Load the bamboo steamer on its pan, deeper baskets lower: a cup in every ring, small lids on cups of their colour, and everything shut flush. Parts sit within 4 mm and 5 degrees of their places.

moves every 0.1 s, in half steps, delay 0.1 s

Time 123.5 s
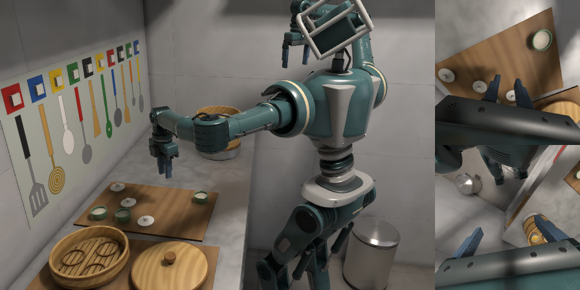C524 R578567594500600499419499441110e646527623 L452648507500600500568500427030e495582448

L450544387
L457538399
L467528425
L480518454
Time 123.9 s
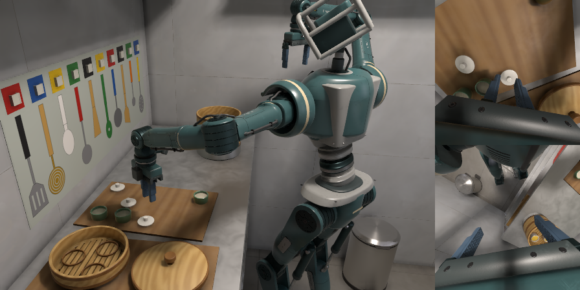C524 R578567593500600499419499441110e646526623 L442656485500600501568501427030e501581443

L490508480
hold
hold
hold
L501500502499500498500
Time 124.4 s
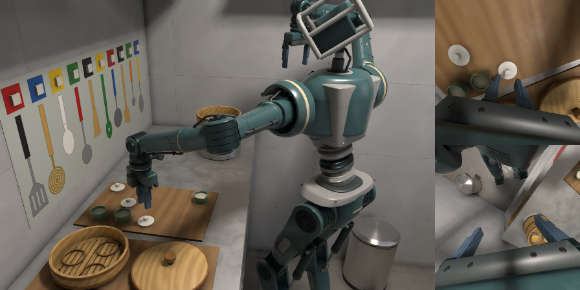C524 R578567594500600499419499441110e646526623 L440658481499600500568501427030e501580442

hold
hold
hold
L499528498
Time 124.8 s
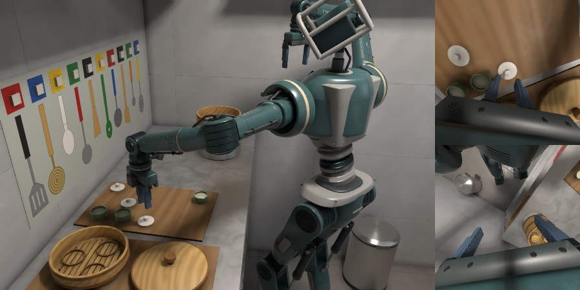C524 R578567594500600499419499441110e646526623 L440658481500600500568500427030e501580443

L499556498
L501568497
L500558500501500502479
L500536500
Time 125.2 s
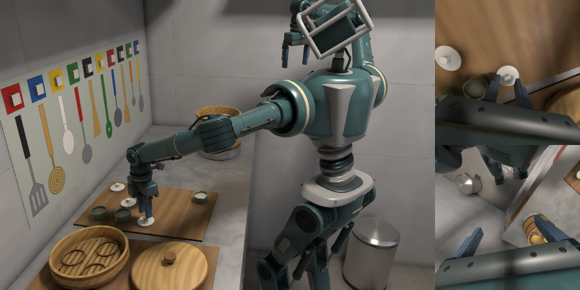C524 R578567594500600499419499441110e646526623 L440668480500600500568500427030e499581445

L500514500
L500502500
hold
hold
L500502500500500500495
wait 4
L501484504e506504493
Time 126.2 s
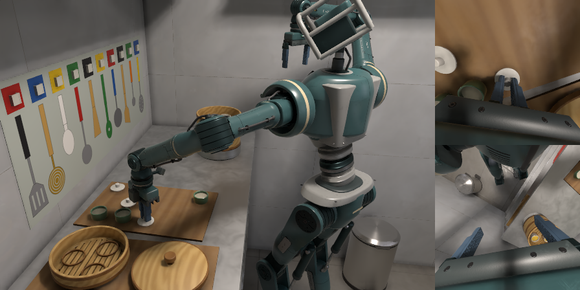C524 R578567594500600499419499441110e646526623 L440671481500600500568500427015e497581446

L505466513e511504489
L513450538
L522442567
L529434592
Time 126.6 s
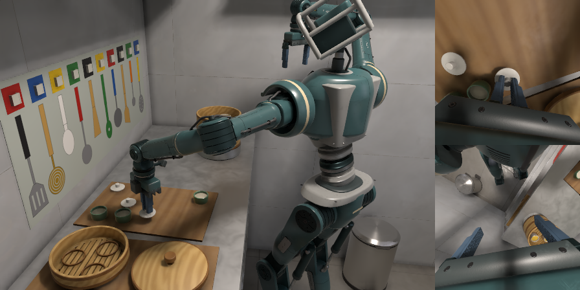C524 R578567593500600499419499441110e646526623 L442664486499600500568501427015e499582444

L536430608
L539432616
L537434619
L537438619
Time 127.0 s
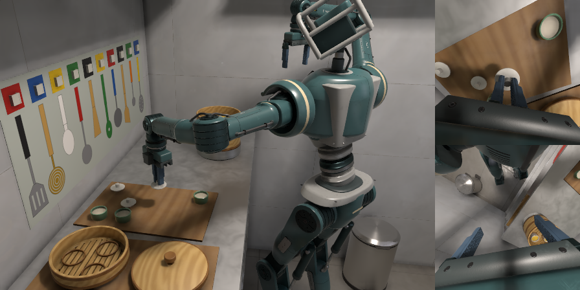C524 R578567594500600499419499441110e646526623 L449650508499600500568501427015e495582448

L540440620
L541442622
L540444624
L540448624
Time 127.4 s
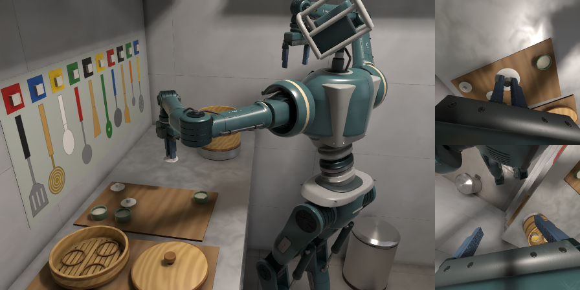C524 R578567593500600499419499441110e646526623 L457638530500600500568500427015e485584460

Re502500499 L540452624e453492606
L540454626500500500500
L540456626
L543462627
